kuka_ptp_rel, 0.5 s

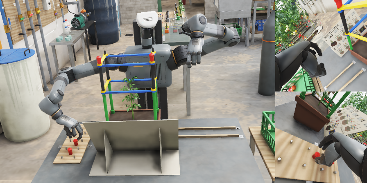R joints 24 79 -20 93 118 -76 -67, 523 -379 66, 1 5 -100, 23 97 5, 38, tips 17 20 124, 26 74 124, 6 74 125, -13 40 67. L joints 126 111 -83 134 108 -80 42, 439 248 400, 0 1 -100, -98 18 0, 14, tips 17 -25 107, 26 -68 109, 6 -43 75, -13 -40 67. Torso joints 456. Base. Camera 1858 151 910, -91 -12 -40, -9 99 -8

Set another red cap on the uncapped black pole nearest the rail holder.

R: PTP_REL {A1 -1.15, A2 -1.86, A3 -1.03, A4 -0.70, A5 -1.67, A6 1.50, A7 -1.45}
R: GRIP(25.1)
R: SET_thumb({thumb_x -0.1, thumb_y 6.9, thumb_z -0.2})
R: SET_index({index_x -0.1, index_y -3.3, index_z -0.4})
R: SET_middle({middle_x 0.0, middle_y -7.2, middle_z 0.1})
L: PTP_REL {A1 0.02, A2 0.13, A3 0.01, A4 0.05, A5 0.04, A6 0.00, A7 -0.06}
L: GRIP(14.3)
